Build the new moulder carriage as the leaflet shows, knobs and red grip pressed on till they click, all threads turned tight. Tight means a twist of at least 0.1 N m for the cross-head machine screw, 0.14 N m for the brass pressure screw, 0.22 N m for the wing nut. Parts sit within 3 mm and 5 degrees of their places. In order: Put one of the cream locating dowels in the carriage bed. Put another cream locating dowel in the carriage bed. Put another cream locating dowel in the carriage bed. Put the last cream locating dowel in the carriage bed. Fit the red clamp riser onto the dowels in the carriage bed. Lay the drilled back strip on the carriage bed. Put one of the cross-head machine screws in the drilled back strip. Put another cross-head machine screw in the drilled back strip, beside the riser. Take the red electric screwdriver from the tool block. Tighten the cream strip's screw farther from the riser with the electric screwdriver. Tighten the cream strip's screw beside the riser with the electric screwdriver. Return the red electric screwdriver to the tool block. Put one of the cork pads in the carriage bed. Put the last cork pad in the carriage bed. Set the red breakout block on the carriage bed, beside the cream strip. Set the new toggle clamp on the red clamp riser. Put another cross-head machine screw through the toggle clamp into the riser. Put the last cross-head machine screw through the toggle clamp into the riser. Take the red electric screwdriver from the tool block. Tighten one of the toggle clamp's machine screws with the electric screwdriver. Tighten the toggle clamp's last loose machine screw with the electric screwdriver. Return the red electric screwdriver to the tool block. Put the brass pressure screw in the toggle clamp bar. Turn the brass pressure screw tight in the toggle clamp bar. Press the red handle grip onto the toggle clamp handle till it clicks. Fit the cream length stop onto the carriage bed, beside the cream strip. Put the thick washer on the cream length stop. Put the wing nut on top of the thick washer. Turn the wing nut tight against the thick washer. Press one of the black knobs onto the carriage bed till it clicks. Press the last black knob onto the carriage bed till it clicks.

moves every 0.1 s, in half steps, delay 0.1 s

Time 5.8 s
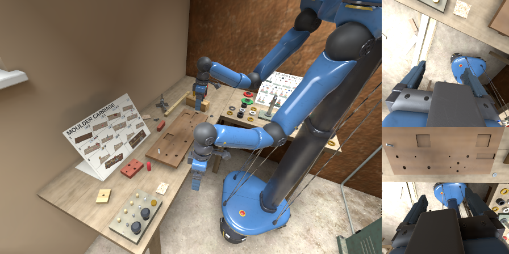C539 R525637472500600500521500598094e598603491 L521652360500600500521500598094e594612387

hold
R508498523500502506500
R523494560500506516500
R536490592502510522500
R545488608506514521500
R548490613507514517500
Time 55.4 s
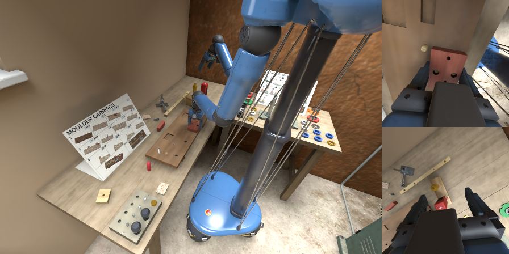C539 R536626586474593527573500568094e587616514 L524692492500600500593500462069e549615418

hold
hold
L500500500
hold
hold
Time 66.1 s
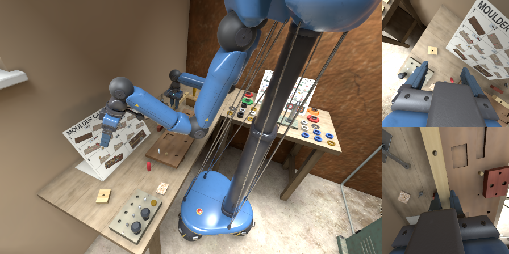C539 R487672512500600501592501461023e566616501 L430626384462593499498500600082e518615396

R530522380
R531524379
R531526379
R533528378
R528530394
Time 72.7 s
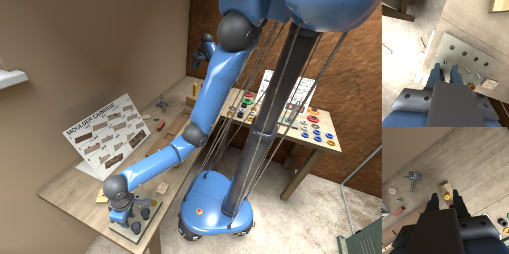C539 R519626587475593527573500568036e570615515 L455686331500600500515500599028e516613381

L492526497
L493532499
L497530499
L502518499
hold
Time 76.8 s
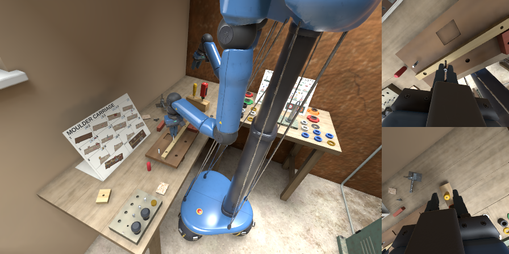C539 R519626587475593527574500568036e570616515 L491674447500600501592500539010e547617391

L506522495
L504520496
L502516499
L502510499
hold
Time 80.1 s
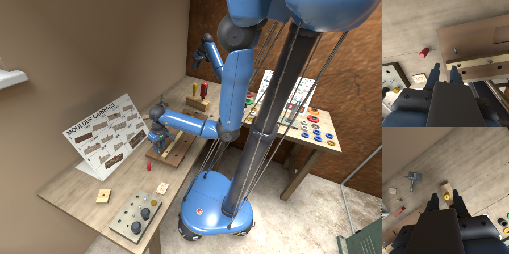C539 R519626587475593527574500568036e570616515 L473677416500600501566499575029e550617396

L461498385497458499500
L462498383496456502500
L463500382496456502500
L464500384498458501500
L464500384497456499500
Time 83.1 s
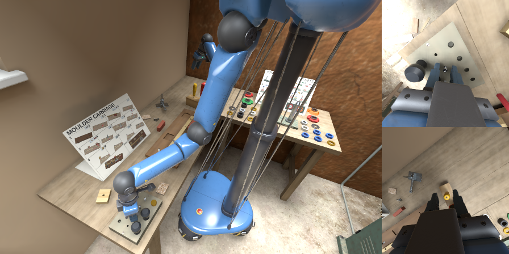C539 R519626587475593527574500568036e570616515 L458694340500600500464500593023e520615386

hold
hold
hold
L500464500
L498434505
L484436539500508500500
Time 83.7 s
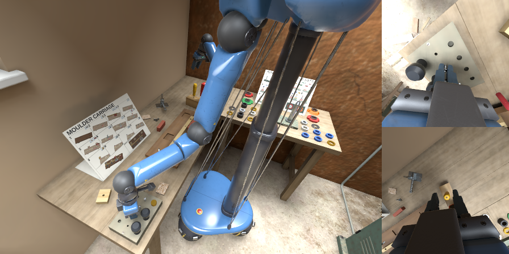C539 R519626587475593527574500568036e570616515 L458691340500600500464500593010e521615386

L470448575500516500500
L465454596500518500500
L469456603502520499500
L483462605502522499500
L499470606500520500500
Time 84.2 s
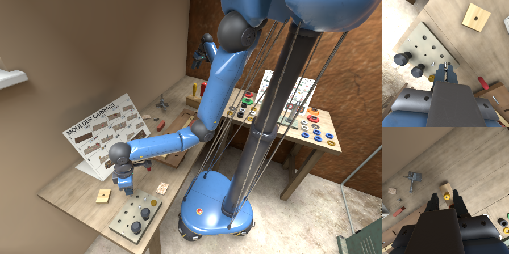C539 R519626587475593527574500568036e570616515 L451676359500600499477501597010e524616393

L521482608503520501500
L537490609503522501500
L548496610502522499500
L554500609502522499500
L555500611502524499500
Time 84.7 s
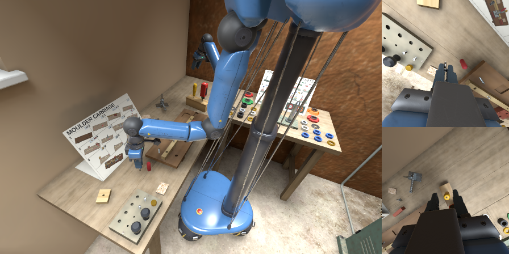C539 R519626587475593527574500568036e570616515 L457671389500600499497501600010e537618399

L555500611502524499500
L556500608502522499500
L556500608503522501500
L557500610503522501500
L557502610502522499500
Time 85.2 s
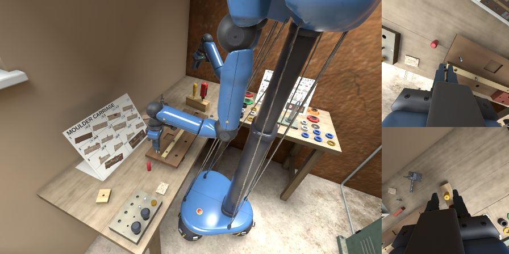C539 R519626587475593527574500568036e570616515 L473671419499600499518501598010e549617396

L555500611502522499500
L555500611502522499500
L555500611503522496500
L557500610503522496500
L557500610502522499500
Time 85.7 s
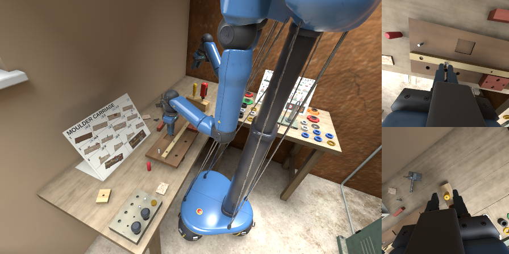C539 R519626587475593527574500568036e570616515 L488671450499600499538501592010e544617393

L557500610502522499500
L555500611502522499500
L554502607502522499500
L542512580502516499500
L528524551502510499500
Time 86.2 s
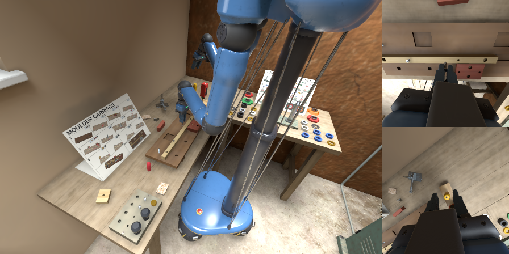C539 R519626587475593527574500568036e570616515 L504671479499600499557501582010e535617407

L513518525
L503504505502502499500
hold
hold
L504512498
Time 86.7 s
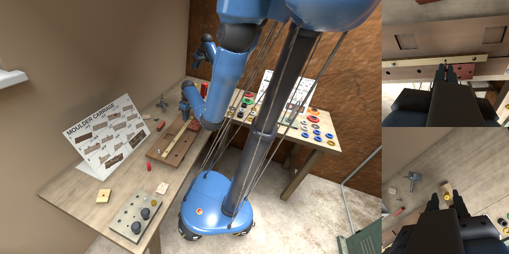C539 R519626587475593527574500568036e570616515 L507674486500600500561500579010e534617411

L506522499
L504522498
L500516500
L500508500
hold
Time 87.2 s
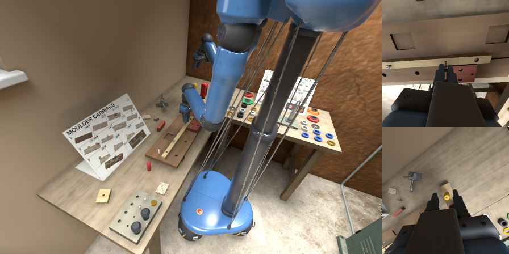C539 R519626587475593527574500568036e570616515 L508679486500600500561500579010e535617411

hold
L500520500
L500536500
L498534501
L498524501
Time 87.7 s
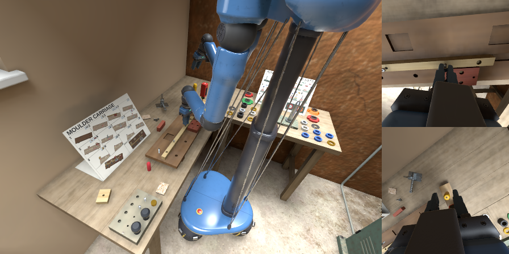C539 R519626587475593527574500568036e570616515 L508683486500600500561500579010e534617411

L500512500
hold
hold
hold
L500502500500500500513
hold
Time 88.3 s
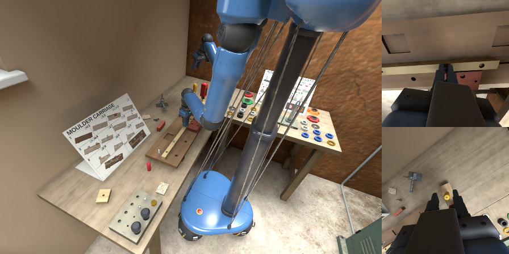C539 R519626587475593527574500568036e570616515 L508686486500600500561500579010e534617412

hold
hold
hold
hold
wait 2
R516508483495528498530 L500486500
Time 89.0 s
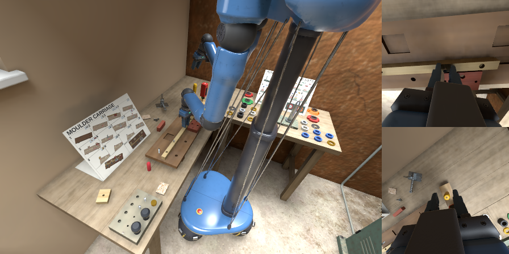C539 R519626587475593527574500568036e570616515 L508687486500600500561500579023e534617412

R532518466487560497500 L495472494
R542522454487576497500 L471462461500492504500
R547524450491584496500 L445454425499486507500
R547524447499588498500 L431448407500484509500
R547524450504588500500 L428448404501482511500
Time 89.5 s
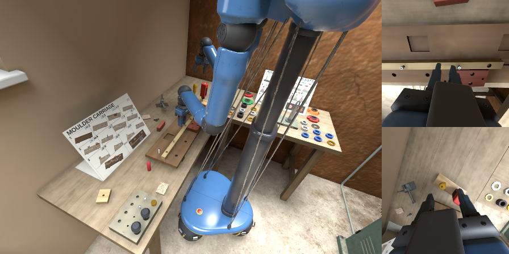C539 R529632577495595529599502511065e574617508 L499677475496600500555502583023e536617405

R544532454507582501500 L427448402501482511500
R538544461506574499500 L428448404501482511500
R526558476503554496500 L428446404499482512500
R513562489498530496500 L428446404499482512500
R504538496498512496500 L426448405501482511500
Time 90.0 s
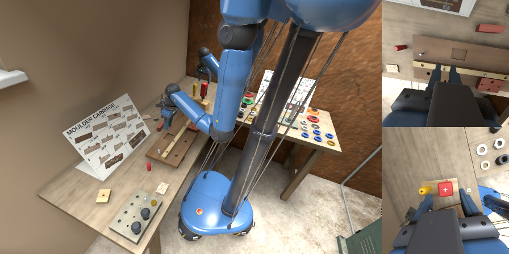C539 R539644566517594530585501448066e582618497 L479662448486599501540505592023e543617394

R501512497499504498500 L426448405502482513500
L427446402502482513500
L427446402501482511500
L428446404501482511500
L428446404502482513500
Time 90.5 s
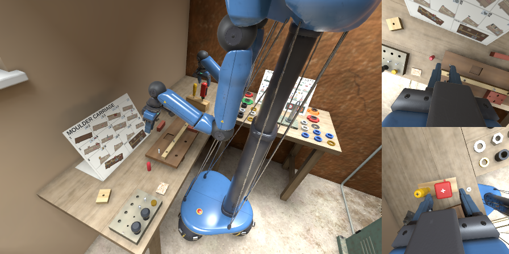C539 R539647566519594529584500445066e583618497 L459647422477597501523505597023e544617397

L425446403504482512500
L425446403504482512500
L425446403504482512500
L428446404504482512500
L438452417504486509500
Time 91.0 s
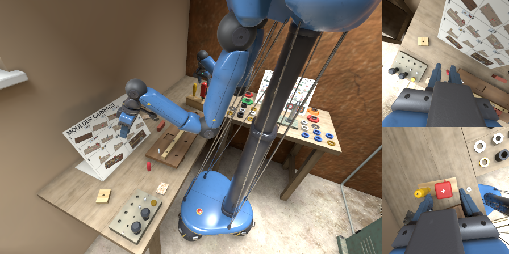C539 R539647566519594529584500445066e583618497 L439632396466594500506502600023e530617399

L452462435504488507500
L471478463
R501500502
hold
hold
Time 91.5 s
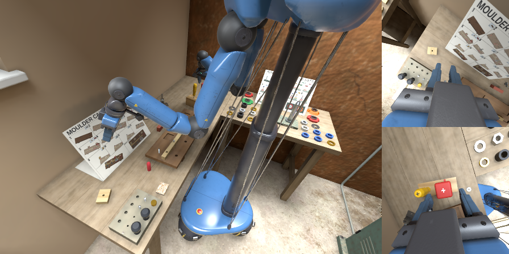C539 R539647566519594529584500445066e583618497 L430626384463593500499500600023e518615396

hold
hold
R499524507500492500500
R502548517500484500500
R507554519500488500500
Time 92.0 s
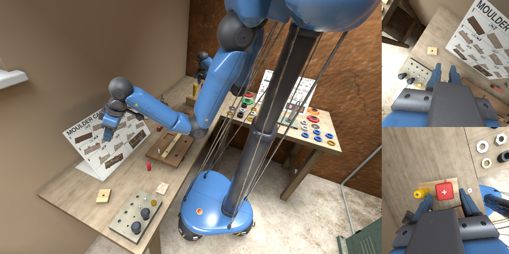C539 R539651567518594530586500449066e583618497 L430626384463593500499500600023e518615396

R510550515
R512550514
R509546513
R506526508
hold
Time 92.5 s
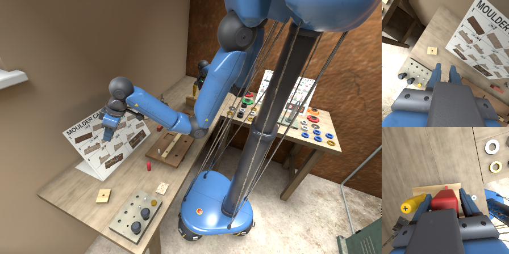C539 R541664572517594530588500452066e584618495 L430626384463593500499500600023e518615396

hold
R499500498500500500460
R500500500500500500460
R500500500500500500460
R500500500500500500460
R500500500500500500460
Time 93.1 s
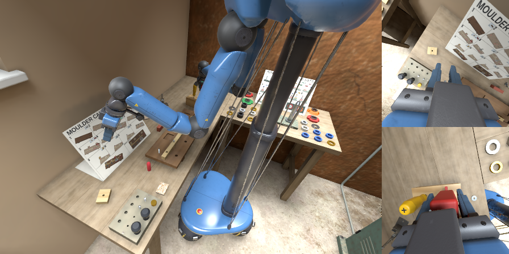C539 R541665572516594530588500452049e584618495 L430626384463593500499500600023e518615396

R500500500500500500490
R500500500500500500490
R500500500500500500490
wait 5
R500476500
R500454500
R500444500
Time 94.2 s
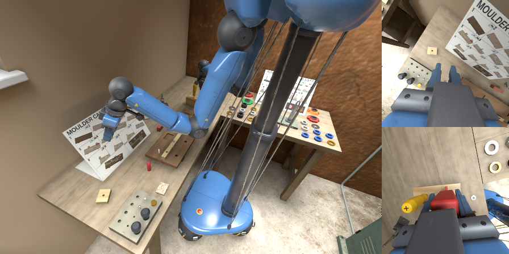C539 R541661572516594530588500452048e584618495 L430626384463593500499500600023e518615396

R500440500
R500440500
R496446493497496499500
R473462455489472496500
R449476416482446496500
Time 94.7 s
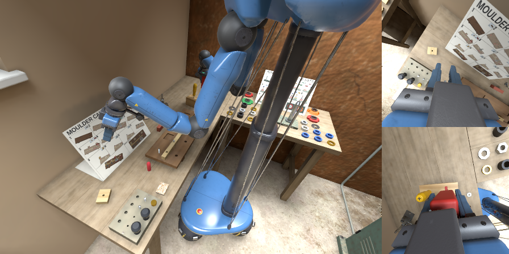C539 R540646570516594529590499456048e582618497 L430626384463593500499500600023e518615396

R438482394483434497500
R434484385486428503500
R430484383487424506500
R429484384488422508500
R431484385488422508500
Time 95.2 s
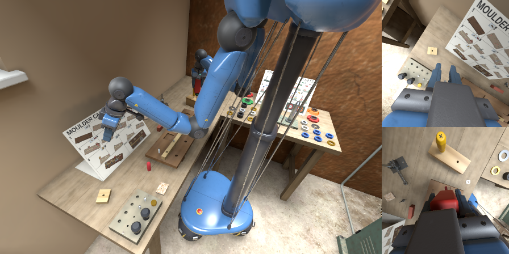C539 R522642540498598522598497521048e588617495 L430626384463593500499500600023e518615396

R435484383488422508500
R437488379487422506500
R445492376488422504500
R454496373490422503500
R462498369493422504500
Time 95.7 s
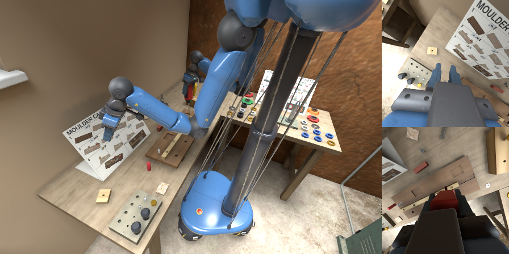C539 R505639507483598505557506582048e587617498 L430626384463593500499500600023e518615396

R468502368495422503500
R470504368496422502500
R471506369499424507500
R470506368499424516500
R470504368500424522500
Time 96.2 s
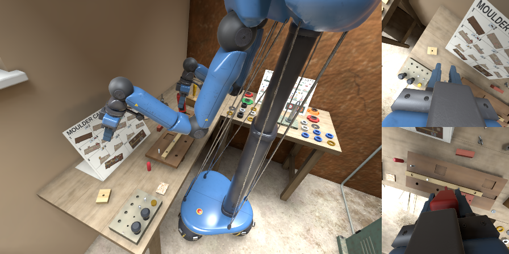C539 R496640471481598490487508599048e577618498 L430626384463593500499500600023e518615396

R471504371501428524500
R479516403500446518500 L502498499
R486526440499466512500
R492518470499484507500
R498504492
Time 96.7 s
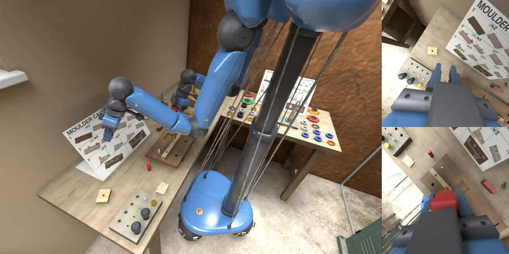C539 R491645445474594479440501580048e572617494 L430626384463593500499500600023e518615396

hold
hold
R496504502
R493508504503500501500
R496508504
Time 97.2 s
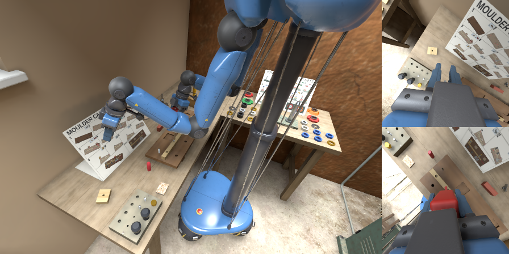C539 R490646445473594479440500580048e572617494 L430626384463593500499500600023e518615396

R499508503
hold
hold
R499502498
hold
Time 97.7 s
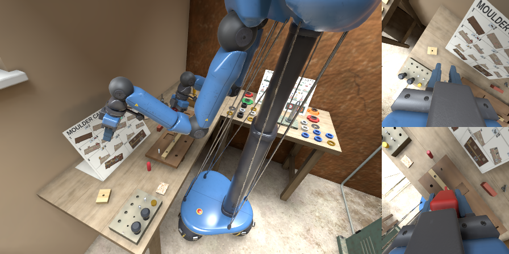C539 R489647445472594480440499580047e572617494 L430626384462593500499500600023e518615396

hold
hold
R502500499
R503500501
R504500503
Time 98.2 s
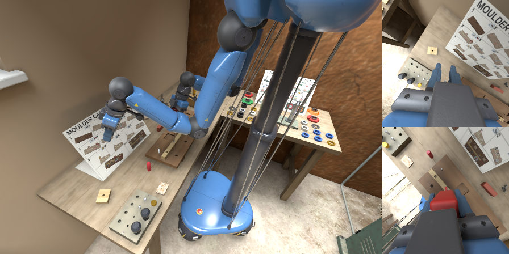C539 R489647445473594480440499580047e572617493 L430626384463593500499500600023e518615396

hold
R502500504
hold
hold
R499500503
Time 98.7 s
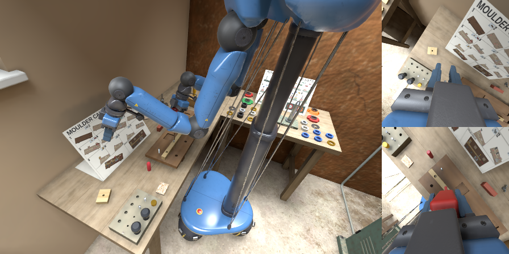C539 R490647445472594479440500580047e573617494 L430626384463593500499500600023e518615396

hold
R498500501
R497500499
R496500497 L500500500
hold
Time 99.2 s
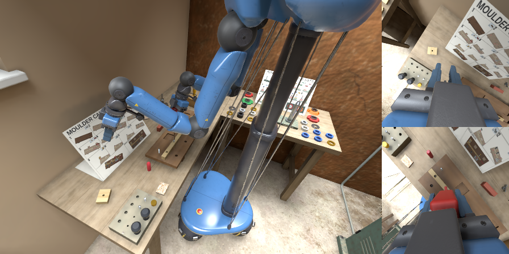C539 R489647445473594480440500580047e572617494 L430626384463593500499500600023e518615396

hold
R500502500
hold
R501502502
hold
hold
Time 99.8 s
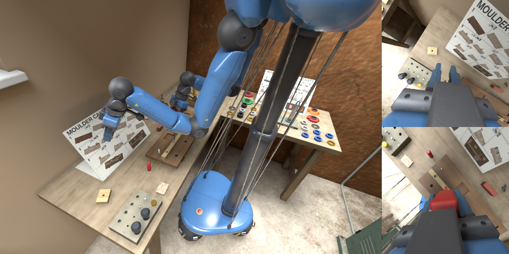C539 R489647445473594480439500580047e572617493 L430626384463593500499500600023e518615396

hold
hold
hold
hold
R500502500
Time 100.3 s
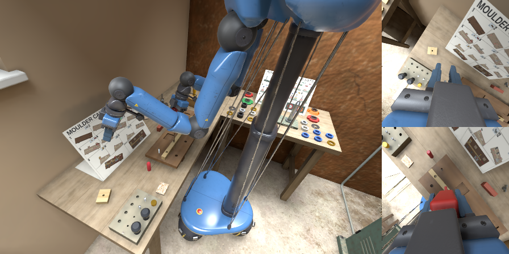C539 R489647445473594479440500580047e572617494 L430626384463593500499500600023e518615396

hold
hold
R503492501
R503484501
R501482502
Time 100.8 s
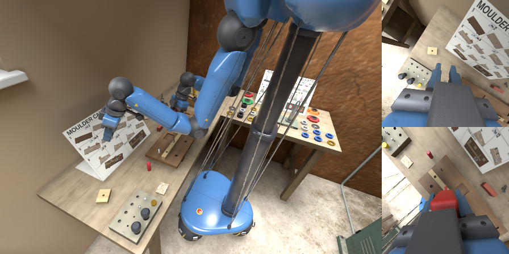C539 R489647445472594480440499580047e572617494 L430626384463593500499500600023e518615396

hold
hold
hold
R499502498498500501500
R499506498
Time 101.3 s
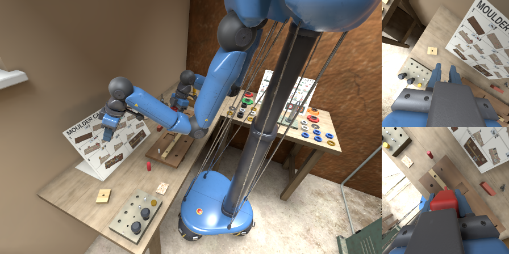C539 R489645446473594480440499580047e572617493 L430626384463593500499500600023e518615396

R500508500
R500508500
hold
hold
R502498499
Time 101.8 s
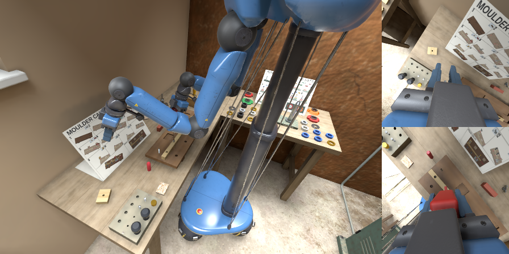C539 R489647445472594479440500580047e572617494 L430626384463593500499500600023e518615396

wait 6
R504500498
R504504498
R502508499
R503510501
R503512501
